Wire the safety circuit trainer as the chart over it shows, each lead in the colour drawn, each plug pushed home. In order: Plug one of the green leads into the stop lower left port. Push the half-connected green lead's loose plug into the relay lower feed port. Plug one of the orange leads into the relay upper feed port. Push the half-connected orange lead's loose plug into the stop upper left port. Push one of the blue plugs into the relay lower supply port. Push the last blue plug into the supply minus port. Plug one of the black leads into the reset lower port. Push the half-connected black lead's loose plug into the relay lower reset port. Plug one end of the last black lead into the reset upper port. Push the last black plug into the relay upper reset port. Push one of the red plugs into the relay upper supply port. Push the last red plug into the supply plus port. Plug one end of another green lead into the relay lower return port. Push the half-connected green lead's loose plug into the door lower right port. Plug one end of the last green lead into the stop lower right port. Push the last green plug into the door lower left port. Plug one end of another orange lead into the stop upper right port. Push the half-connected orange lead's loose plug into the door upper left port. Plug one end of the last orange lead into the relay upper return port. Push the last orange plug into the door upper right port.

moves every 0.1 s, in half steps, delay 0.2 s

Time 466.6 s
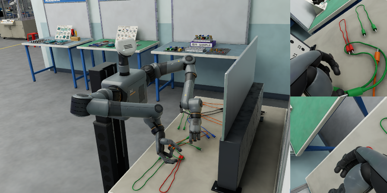C523 R521678499580524445453582468036t517520624i526573624m506573625r487540567e421615513 L555716587500600499517501599016t517477608i526431609m506457575r487459567e565625689

hold
hold
hold
R502500503 L502498499500502500500
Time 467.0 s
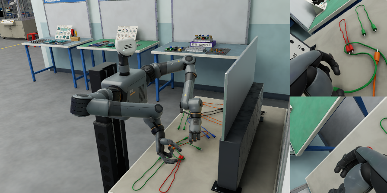C523 R521678499580524445453582468036t517520624i526573624m506573625r487540567e421615513 L555716587500600499517501599016t517477608i526431609m506457575r487459567e565625689

R516500520500496500500 L516484488502512499500t500499500i500501500
R534500542500492500500 L534472473502524499500t501496499i500504499m500500499r500500498e503478465
R551500561500488500500 L548484457500534500500t500499500i500501500m500499500r500501500e510528464
R561500574500486500500 L551508452501542502500t500496499i500503499m500500499r500500499e514568456
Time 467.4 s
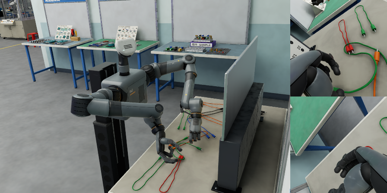C523 R522678501580524446453582467036t517520624i526573624m506573625r487540567e423615512 L556715586500600500520500598016t517477608i526431609m506457575r487459567e565622687

R561500574500488500500 L546520458500540503500t500501501i500499501m500500501r500500501e510568448
R553500563500488500500 L532524472498526501500t500501500e506550459
R535500544 L516520485499514498500
R513498520 L503510495
